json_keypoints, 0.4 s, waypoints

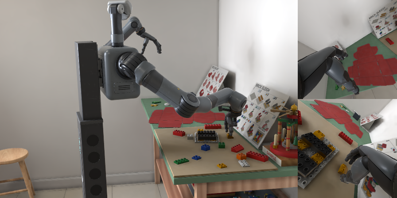R 620 -109 46, 0 0 -100, 29 96 0, 46, tips 17 16 123, 26 78 124, 6 78 124, -13 40 66. L 363 486 447, 0 0 -100, -100 0 0, 96, tips 17 13 122, 29 -106 123, 6 -107 125, -18 -107 121. Base. Camera -284 -1769 629, 26 94 -21, 96 -27 -3
{"right": {"points": [620.6, -109.1, 165.5, 610.7, -140.5, 45.5, 629.7, -77.6, 45.5], "thumb": [16.7, 15.6, 123.4], "index": [26.4, 77.9, 124.3], "middle": [5.6, 77.8, 124.4], "ring": [-13.1, 40.3, 66.3]}, "left": {"points": [362.8, 486.3, 567.4, 304.8, 486.2, 447.3, 420.8, 486.2, 447.4], "thumb": [16.9, 12.7, 121.9], "index": [29.1, -106.0, 123.5], "middle": [5.6, -107.0, 124.6], "ring": [-18.0, -107.0, 121.0]}, "base": [0.0, 0.0, 0.000]}

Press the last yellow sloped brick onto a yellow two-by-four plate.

{"right": {"points": [620.9, -109.2, 146.6, 612.5, -135.5, 26.6, 628.4, -82.9, 26.5], "thumb": [16.7, 20.9, 123.4], "index": [26.3, 72.8, 124.3], "middle": [5.6, 71.7, 124.4], "ring": [-13.4, 40.7, 65.9]}, "left": {"points": [363.0, 486.4, 567.4, 305.0, 486.3, 447.4, 421.0, 486.3, 447.4]}}
